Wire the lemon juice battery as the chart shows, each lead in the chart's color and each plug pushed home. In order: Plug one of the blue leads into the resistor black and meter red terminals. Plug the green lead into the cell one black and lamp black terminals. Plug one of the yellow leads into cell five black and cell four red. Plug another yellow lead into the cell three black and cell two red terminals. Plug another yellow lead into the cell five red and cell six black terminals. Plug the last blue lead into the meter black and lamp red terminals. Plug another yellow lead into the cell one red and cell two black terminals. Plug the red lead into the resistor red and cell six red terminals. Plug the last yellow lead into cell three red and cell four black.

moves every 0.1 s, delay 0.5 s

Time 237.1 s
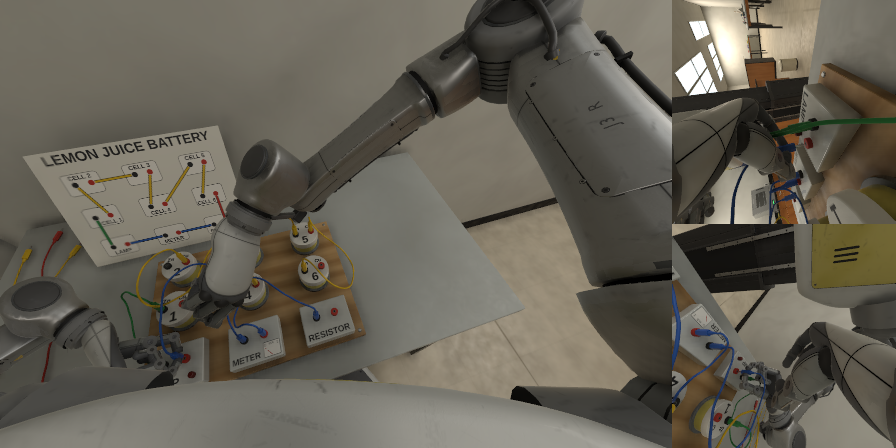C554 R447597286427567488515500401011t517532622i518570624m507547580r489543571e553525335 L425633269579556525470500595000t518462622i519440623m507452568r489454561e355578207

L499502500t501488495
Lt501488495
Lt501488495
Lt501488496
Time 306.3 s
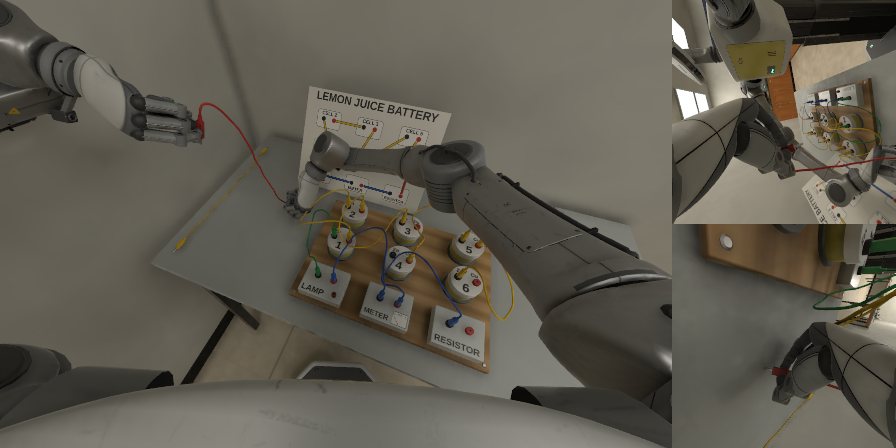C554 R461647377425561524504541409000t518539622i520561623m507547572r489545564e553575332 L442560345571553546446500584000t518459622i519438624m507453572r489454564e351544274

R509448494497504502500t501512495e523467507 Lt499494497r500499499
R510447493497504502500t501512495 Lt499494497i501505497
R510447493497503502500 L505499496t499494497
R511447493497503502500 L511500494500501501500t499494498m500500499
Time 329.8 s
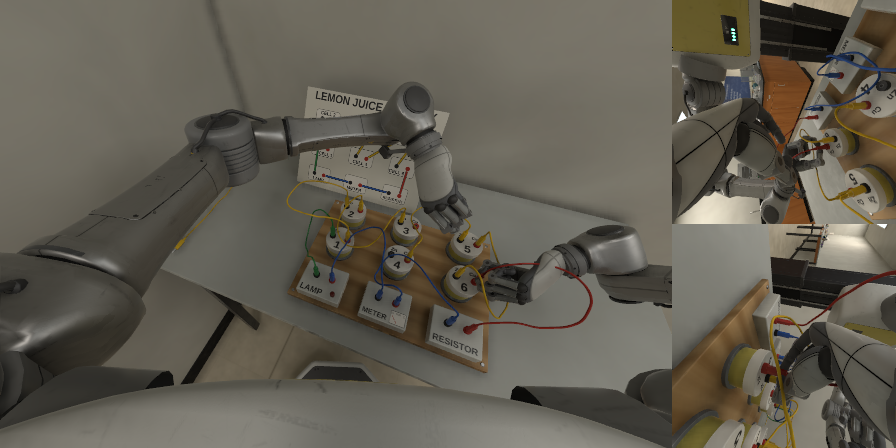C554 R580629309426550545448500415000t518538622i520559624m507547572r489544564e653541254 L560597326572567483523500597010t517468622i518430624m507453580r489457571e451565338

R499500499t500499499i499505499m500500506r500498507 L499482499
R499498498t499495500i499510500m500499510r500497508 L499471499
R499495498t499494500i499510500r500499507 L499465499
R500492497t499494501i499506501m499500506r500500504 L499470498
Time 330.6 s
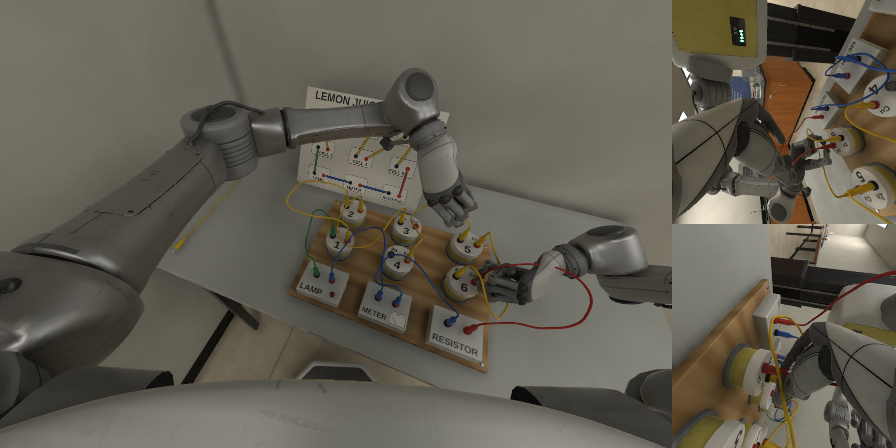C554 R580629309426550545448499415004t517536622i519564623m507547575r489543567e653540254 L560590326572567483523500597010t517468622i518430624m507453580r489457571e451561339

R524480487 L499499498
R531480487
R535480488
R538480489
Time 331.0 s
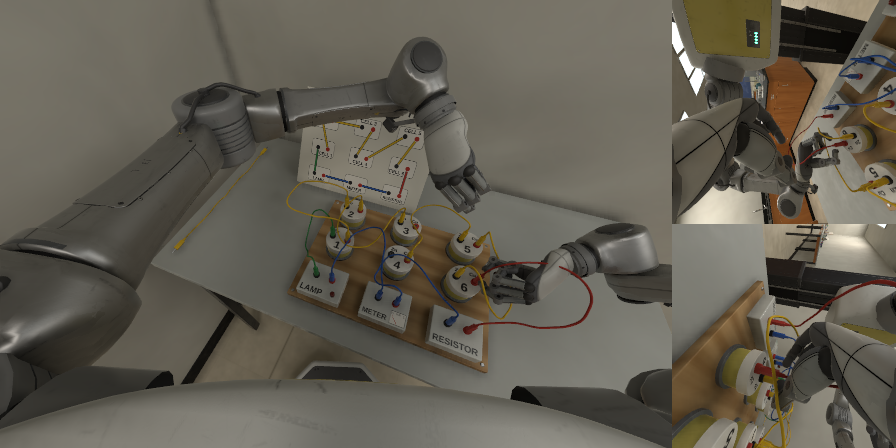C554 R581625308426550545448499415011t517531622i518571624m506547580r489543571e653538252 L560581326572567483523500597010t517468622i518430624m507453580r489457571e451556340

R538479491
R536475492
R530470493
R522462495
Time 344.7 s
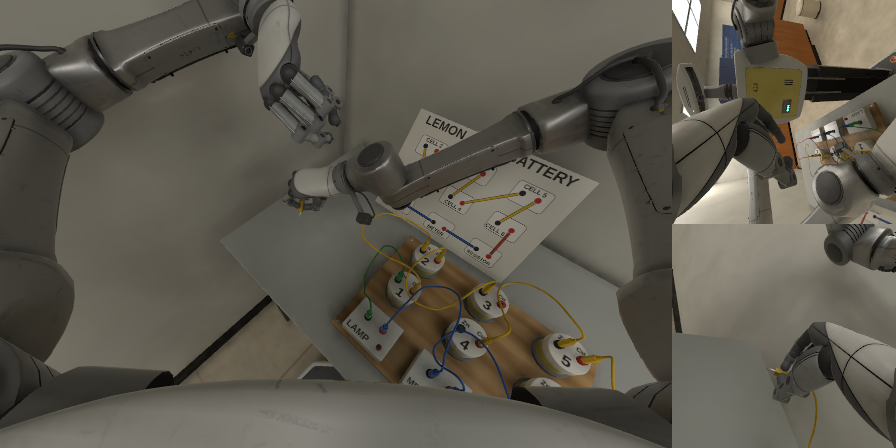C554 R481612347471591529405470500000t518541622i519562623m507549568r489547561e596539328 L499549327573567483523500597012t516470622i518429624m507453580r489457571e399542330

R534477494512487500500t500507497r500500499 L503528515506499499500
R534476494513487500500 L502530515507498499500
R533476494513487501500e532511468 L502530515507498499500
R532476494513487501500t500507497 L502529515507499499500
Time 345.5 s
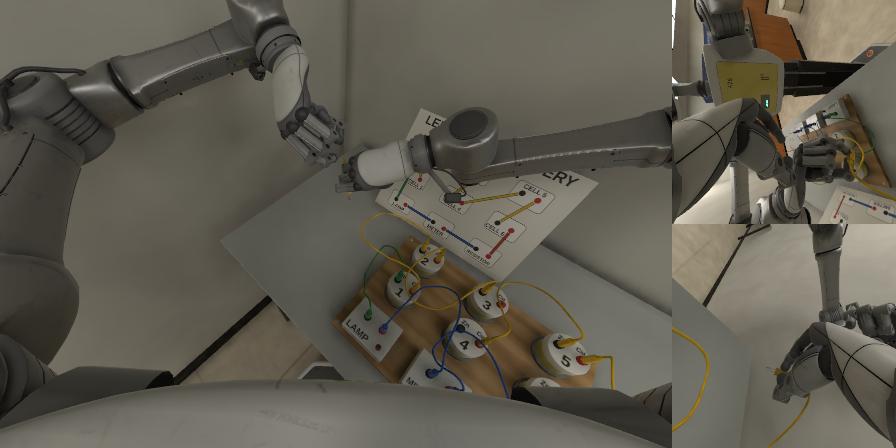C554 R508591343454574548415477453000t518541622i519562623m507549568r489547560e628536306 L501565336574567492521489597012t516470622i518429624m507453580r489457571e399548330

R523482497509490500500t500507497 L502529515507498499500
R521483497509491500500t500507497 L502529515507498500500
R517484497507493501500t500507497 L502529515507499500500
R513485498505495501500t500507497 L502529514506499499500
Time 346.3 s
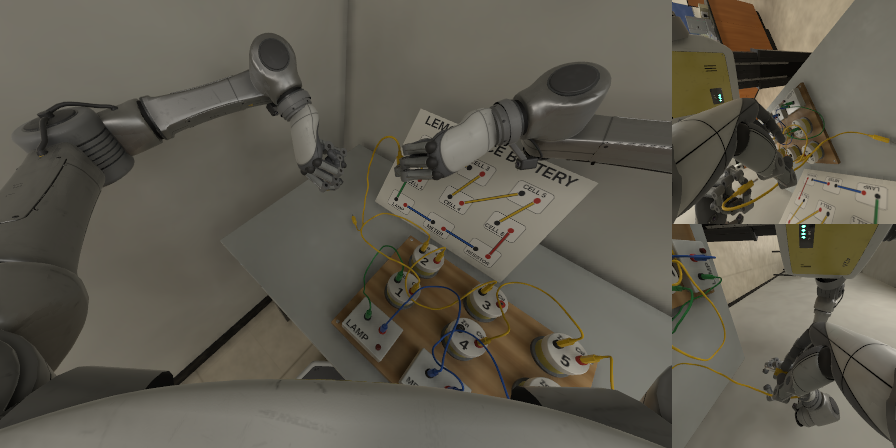C554 R531574340436556552435496424000t518541622i519562623m507549568r489547560e644538283 L503591351576565507516470594012t516470622i518429624m507453580r489457571e399559330

R499487499t500503499i500498499m500499503 L501524512506499499500
R499488499t499503499r500499503 L501525512505498499500
R499489499 L501524512505498499500
R499490499 L502523511506499499500
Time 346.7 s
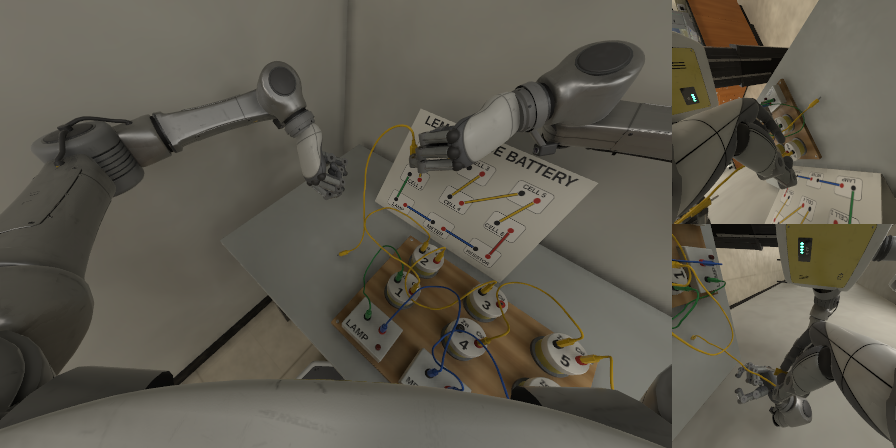C554 R534568340433553551439500421000t518541622i519562623m507549568r489547560e645536279 L505603357577563514514462591012t516470622i518429624m507453580r489457571e400565330

R499492499 L501519509505499500500
R499494499 L500512506503499500500
L500507503502499500500
R499498498
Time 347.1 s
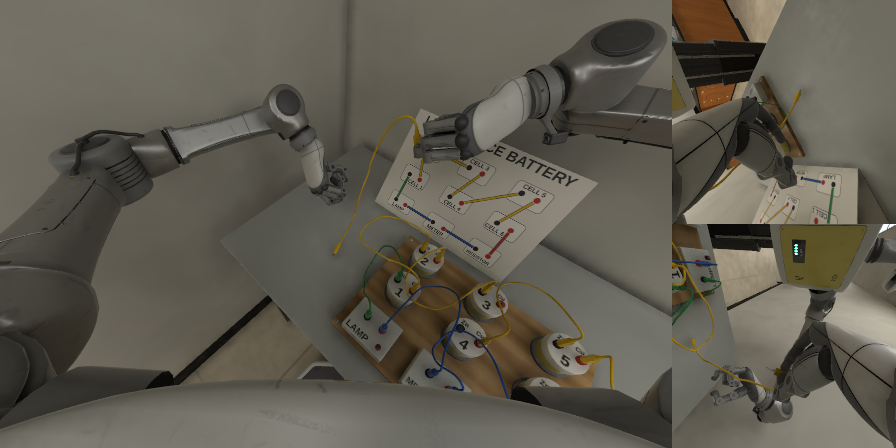C554 R535563340433553551439500420000t518541622i519562623m507548571r489545563e645534279 L506614364577560520512455588012t516470622i518429624m507453580r489457571e402570329

hold
hold
hold
hold
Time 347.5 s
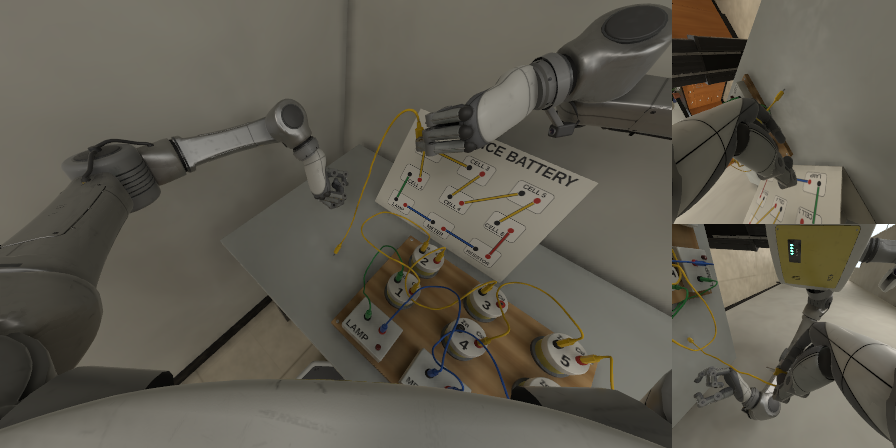C554 R535560340433553551439500420000t518541622i519562623m507548571r489545564e645532279 L506621368578558524511450586012t516470622i518429624m507453580r489457571e403574328

R498499499 L498499499
R497499499 L497499499
R497499499 L497499499
hold
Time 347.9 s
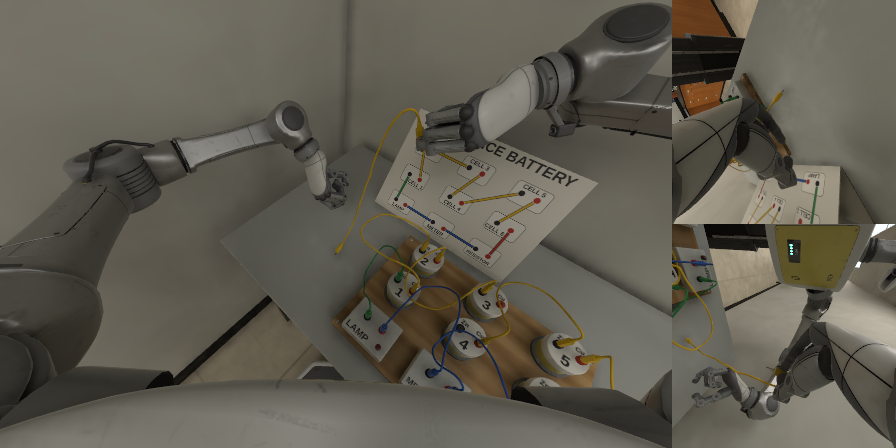C554 R535560340432553551439500420000t518541622i519562623m507548571r489545564e645532279 L507622368577558525511449586012t516470622i518429624m507453580r489457571e404574328

hold
L497499495497500501500
L495499490493500503500
L493499486488500504500
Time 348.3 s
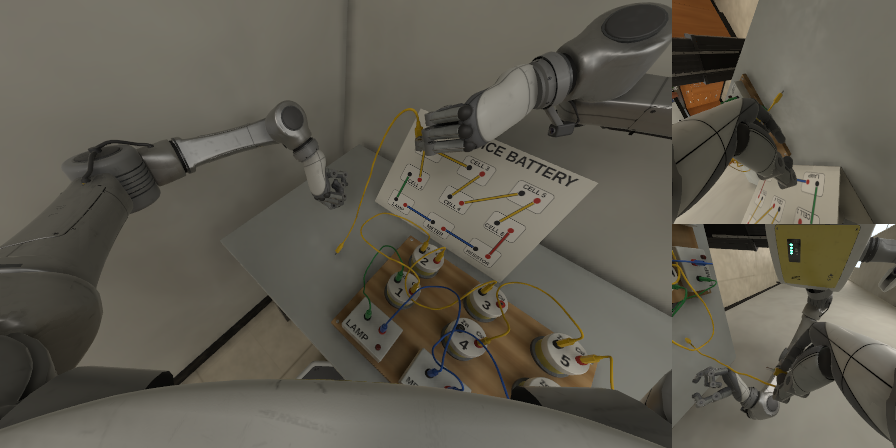C554 R534560340433553551439500420000t518541622i519562623m507548571r489545564e645532279 L506622368577558525511449586012t516470622i518429624m507453580r489457571e403574328

L491500483485500505500
L490501481484499506500
L491501480483499506500
L491501480483500506500
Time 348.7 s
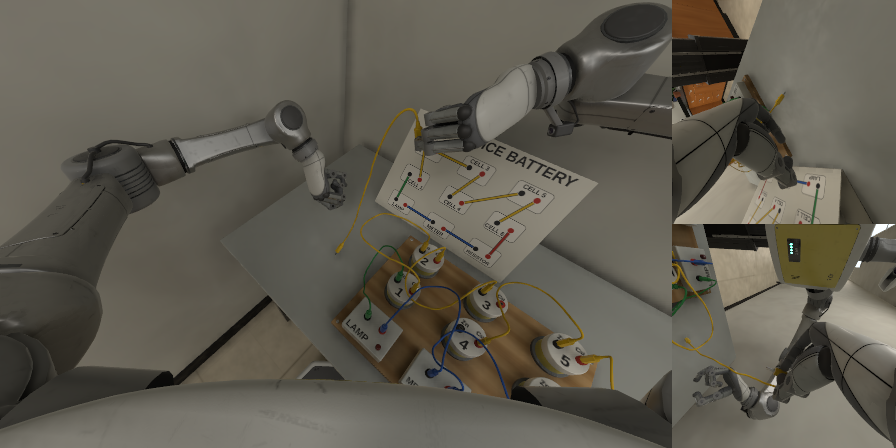C554 R534560340432553551439500420000t518541622i519562623m507548571r489545564e645532279 L505622367577560523511452587012t516470622i518429624m507453580r489457571e403574328

L491501481483500506500
L490501481483500505500
L490501481483500505500
L490502481483500506500
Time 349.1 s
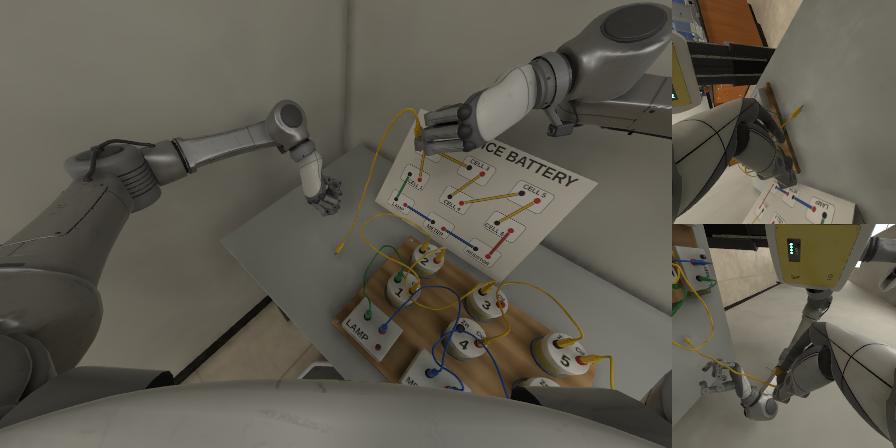C554 R534560340432553551439500420000t518541622i519562623m507548571r489545564e645532279 L502623359571569510513473596012t516470622i518429624m507453580r489457571e404574329

L491503481484500506500
L494508483487500505500
L498516486490499504500
L503527489494500502500
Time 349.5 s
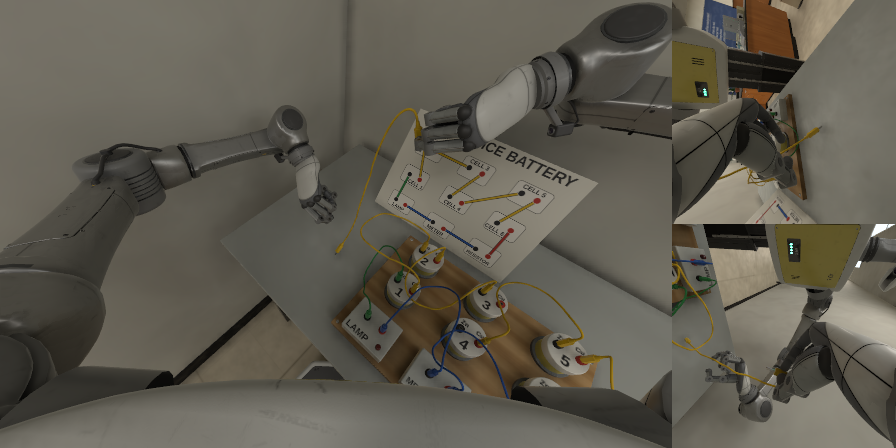C554 R534560340432553551439500420000t518541622i519562623m507548571r489545564e645532279 L497624350565575491514500599012t516470622i518429624m507453580r489457571e405576329

L508535492
L511535494500500500500
L512530494
L512522494
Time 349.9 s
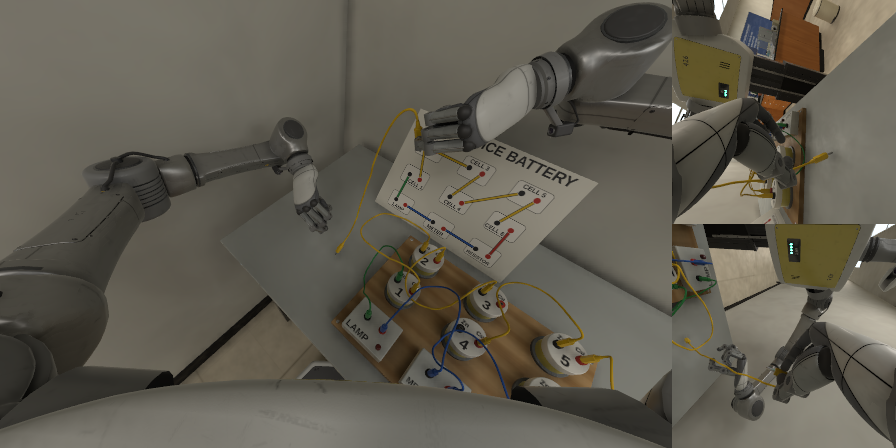C554 R534560340433553551439500420000t518541622i519562623m507548571r489545564e645532279 L494626343559577475513522597012t516470622i518429624m507453580r489457571e406579328

Rt499503499m500500501 L511516494
Rt499503499 L508511495
Rt499503499 L505506496
Rt499503499 L501502498
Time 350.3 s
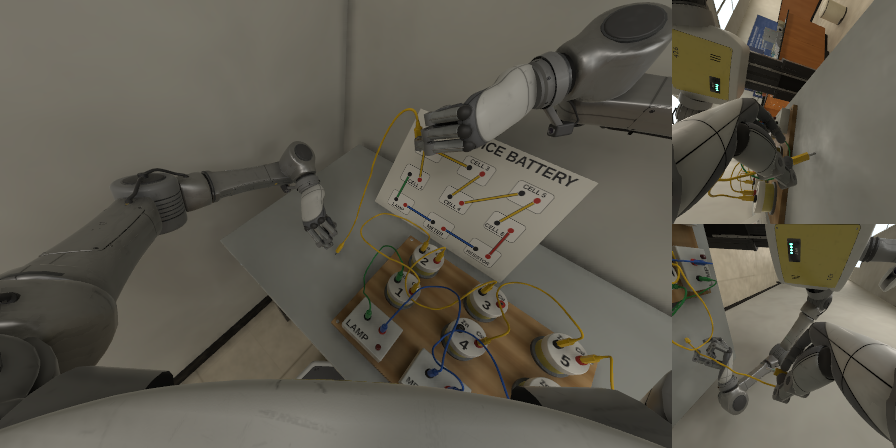C554 R534560340433553551439500420000t518541622i519562623m507548571r489545564e645532279 L498641340558576472512526596012t516470622i518429624m507453580r489457571e412587326

Rt499503499
Rt499503499 Lt500499500i500502500
Rt499503499 Lt501495500i500505500
Rt499503499 L500499499
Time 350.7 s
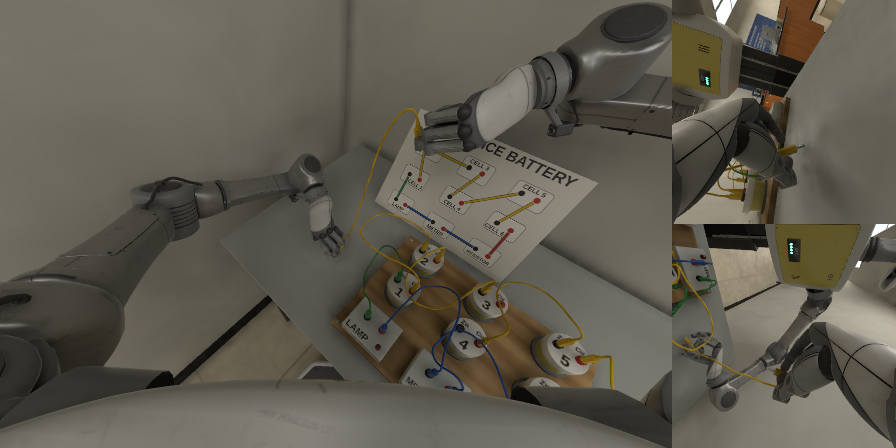C554 R534560340432553551439500420000t518541622i519562623m507548572r489545564e645532279 L503647338558576472512526596012t516470622i518429624m507453580r489457571e416592326

Rt499503499 Lt501495500i501505500
Rt499503499 Lt501495500i501505500
Rt499503499 Li501505500
Rt499503499 Lt501496500i500505500
Rt499503499 Lt500499500i500501500
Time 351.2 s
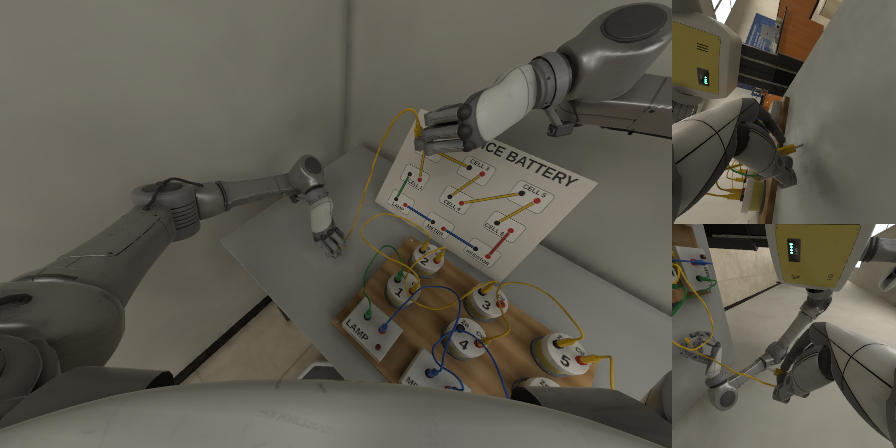C554 R534560340432553551439500420000t518541622i519562623m507548572r489545564e645532279 L503648338558576472512525596010t517469622i518431624m507453580r489457571e417592326

Rt499503499 Lt500495498i500505497m500500499r500500499
Rt499503499 Lt501490496i502509494m500500496r500500497
Rt499503499 Lt501487495i502512493
Rt499503499 Lt501488496i502511495m500500496r500500497
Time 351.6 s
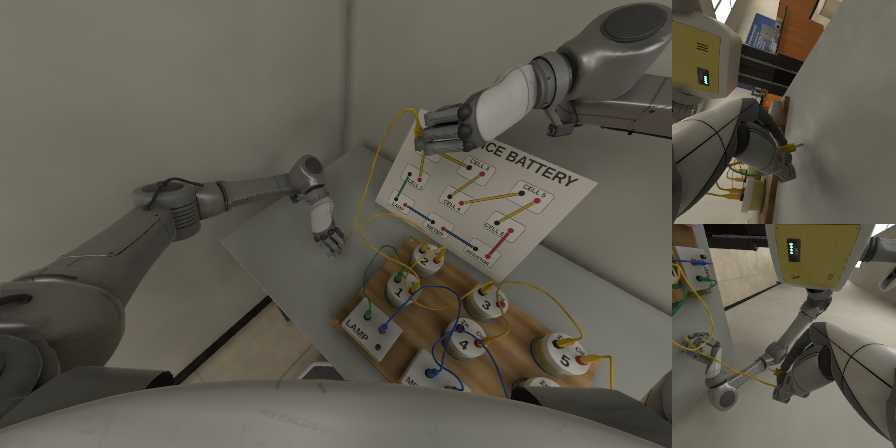C554 R534560340432553551439500420000t518541622i519562623m507548572r489545564e645532279 L503648338558576472512525596001t518463622i519437624m507453580r489457571e417592326

Rt499503499 Lt501489496m500500497r500500497
Rt499503499 Lt501489496m500500497r500500497
Rt499503499 Lt500489496m500500497r500500497
Rt499504498i500496498 L499498499t500489496m500500497r500499497
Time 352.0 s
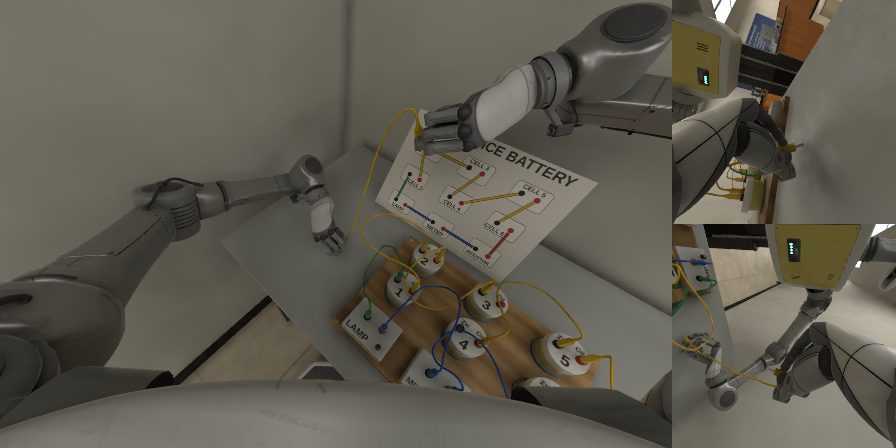C554 R534560340432553551439500420000t518541622i519562623m507548572r489545564e645532279 L503648338558576472512525596000t518461622i519438623m507453579r489457570e417592326

Rt499505498i501495498m500500499r500501499 L499492499500501499500t500489496m500500497r500499497
Rt499506498i501494498m500501498r500501498 L500483499501502499500t500489496m500500497r500499497
Rt499506498m500501497 L502470499501503498500t500489496m500500497e498483508
Rt500506498r500501498 L503458498502505497500t500489496m500499498r500499498e497478510
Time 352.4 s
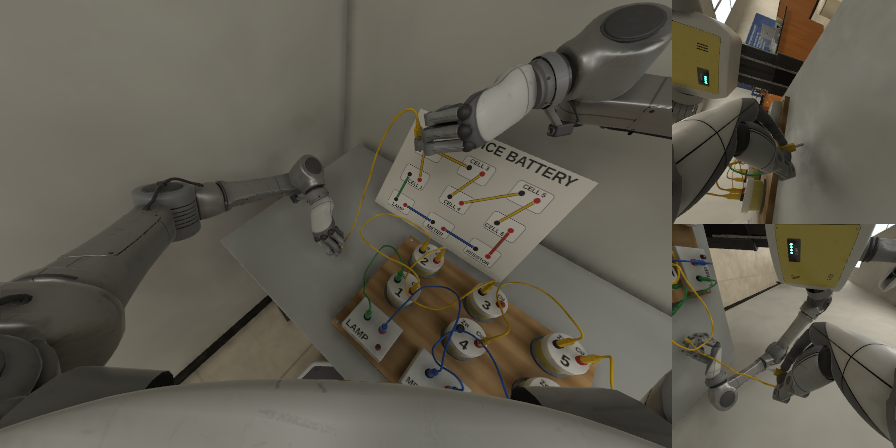C554 R534560340432553551439500420000t518541622i519562623m507548572r489545564e645532279 L503648338558576472512525596000t518461622i519439623m507453574r489457566e417592326

Rt500506497 L503450498502506497500t500489496m500499498
R500499498t500506497m500500499 L503449498502506497500t500489496r500498499
R504500494500501500500t499506497r500500499 L503448498502506497500t500489496
R511501489t499506498 L505449498502506496500t500489496
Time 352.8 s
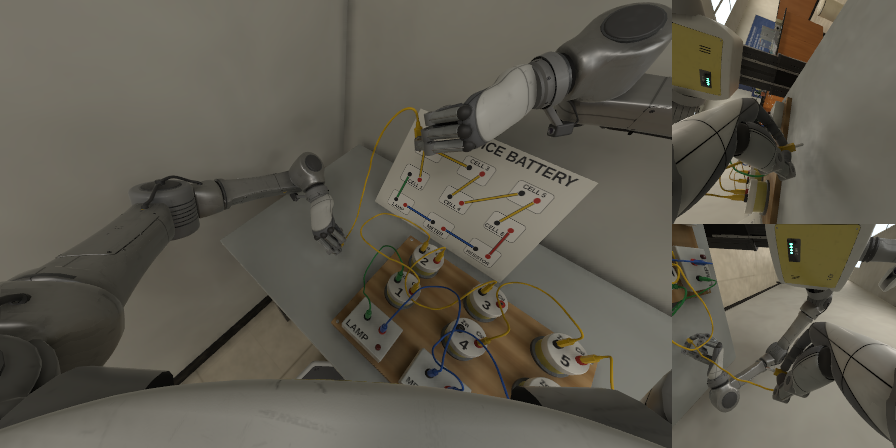C554 R534560340432553551439500420000t518541622i519562624m507548571r489546563e645532279 L503645338559576472514525596000t518461622i519439623m507453570r489456562e416591326

R522502480500502500500t499506498 L512456496501506496500t500489496
R531503473500503499500t499506498 L521465494501506496500t500489496
R537503469500503499500t499506497 L533478490502506497500t500489496
R538503467500503500500t499508497i501493497 L543487488502506497500t500489496
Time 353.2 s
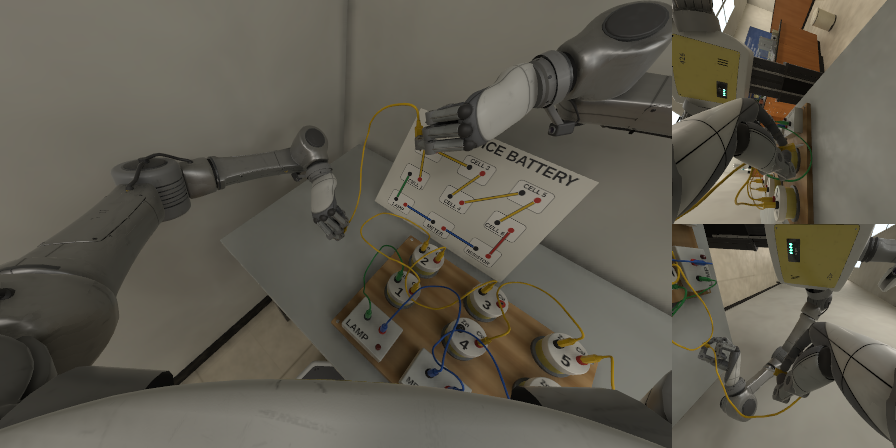C554 R534559340432553551439500420000t518541622i519562624m507548569r489547561e645532279 L505625337559575470522521595000t518461622i519439623m507452568r489454560e415580330

R538504468499503500500t500509497i502492496 L548493488502506496500t500489496
R538504468499503499500t500510496i502491495 L549494488502506496500t500489496
R538504468500503499500t500511495i502490494 L549494487503505496500t500489496
R538504468500503499500t500512495i502489494e486473450 L548494487503505496500t500489496
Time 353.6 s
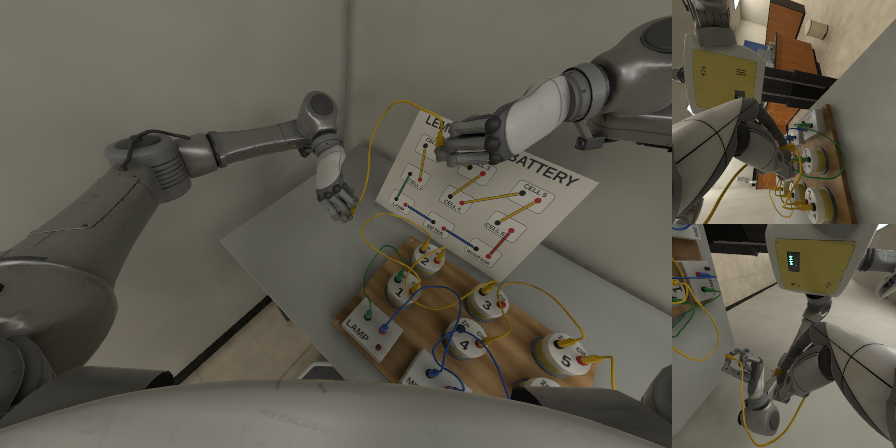C554 R543560333434553553437500423000t518541622i519561624m507548568r489546560e650529265 L511606336561572467531517594000t518461622i519439623m507452567r489453560e419572334

R538504467499503499500t500513495i502488494e484478454 L548495487503505496500t500489496
R538505468499503500500t500513495 L549494488503506496500t500489496
R537507470499503500500t500513495 L549494488503506497500t500489496
R534511473499504499500t500513495 L548494488503505496500t500489496
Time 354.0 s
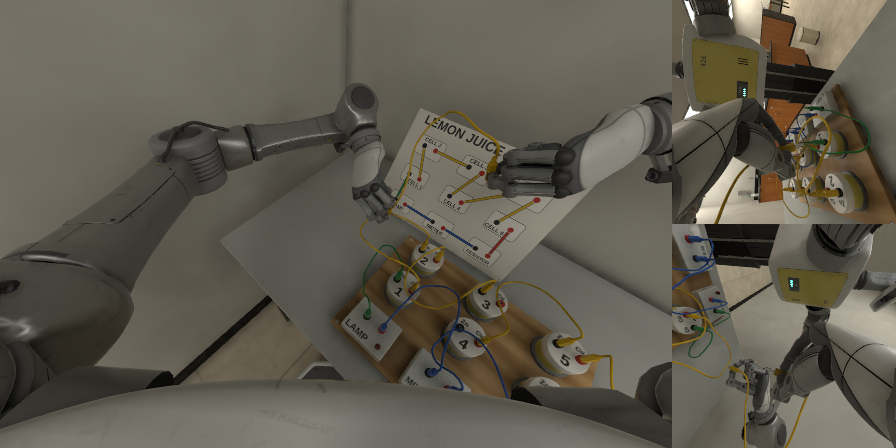C554 R560562320437554556433500426000t518541623i520561624m507548568r489546560e649518239 L530602332560570463541513590000t518461622i519439623m507452567r489453560e437570338

R524523479499504499500t500512495 L547495488503505496500t500489496e553485484
R513535487499503499500t500512494 L543495488503504496500t500489496e551479484
R506545494499503499500t500512494 L533496492502503497500t500489496e540480485
R503551498499503499500t500512495 L520497496t500489496e525487489
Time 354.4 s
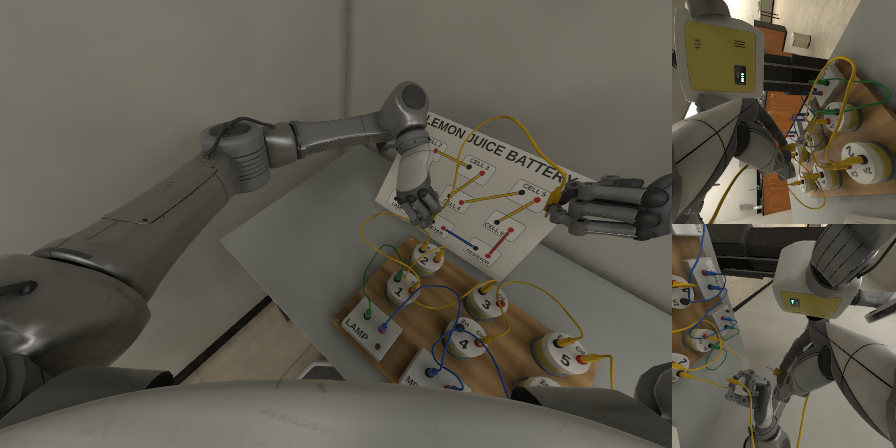C554 R577564306440554559429500429000t518541622i520561624m507548568r489546560e642506218 L552599327561569460549507587000t518461622i519439623m507452567r489453560e459568337

R500552499499504499500t500512495 L508498498501500499500t500489496e512494494
R499552499499504498500t500512495 L501498499501500499500t500489496
R499551498499504498500t500513495 Lt500489496
R500549497500503498500t500513495 Lt500489496
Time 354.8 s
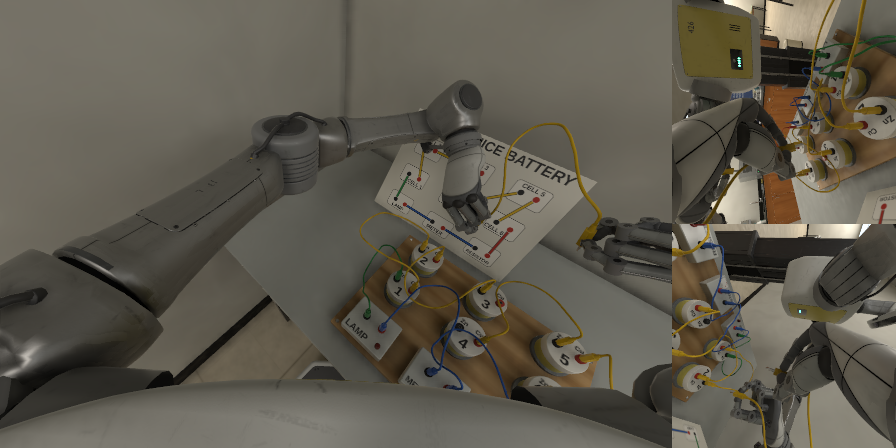C554 R588574298444554562426500433000t518541623i520561624m507548568r489546560e638502211 L572598322560567457557502582000t518461622i519439623m507452567r489453560e481562331

R500544498500503499500t501512495 Lt500489496
R500538498t501512494 Lt500489496
R499532499t501512494 Lt500489496
R499527499t501512494 Lt500489496
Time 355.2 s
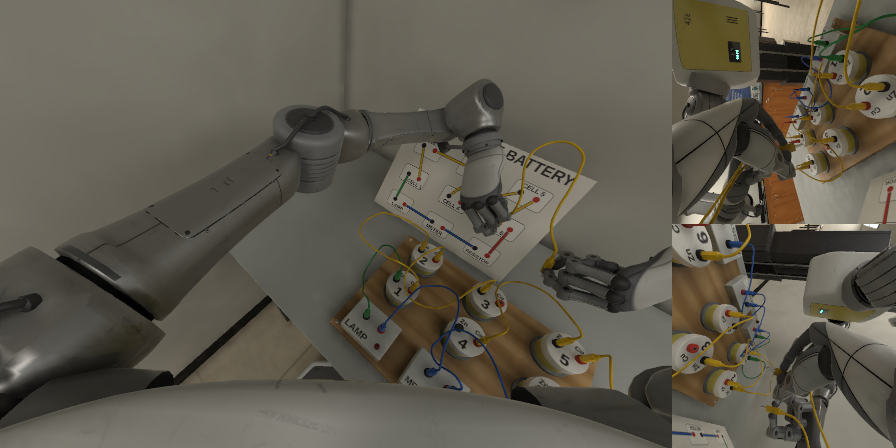C554 R589597298447555565422499437000t518541622i520561624m507548568r489546560e643509220 L578597320560567457558501582000t518461622i519439623m507452567r489453560e487558328

R498518499t501512495 Lt500489496
R499510498t501512495 Lt499489496
R499504498t501511496i501490495 Lt499489496
Rt500507497i500494497m500500499 Lt499489496
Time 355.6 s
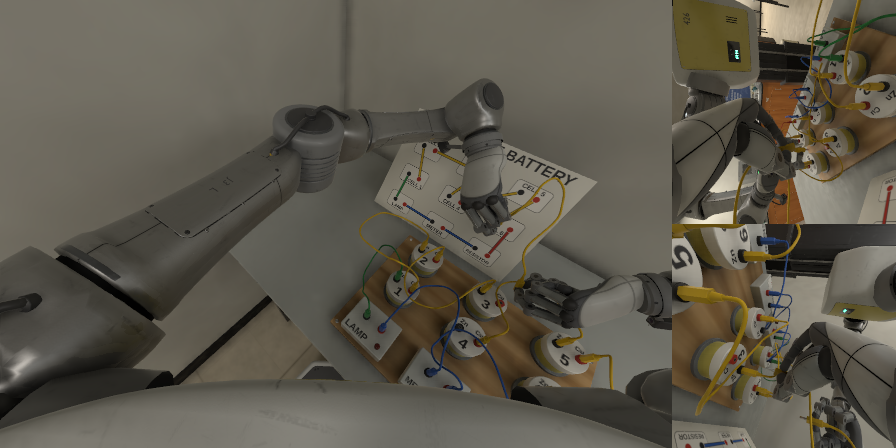C554 R590616298450555567420499440000t518542623i520561624m507548568r489546560e649518230 L578597320561567457558500582000t518461622i519439623m507452567r489453560e487558328

R499499499500500499500t500505498i500495498 Lt499489496
Lt499489496
Lt499489496
Rt500506497m500500501 Lt499489496
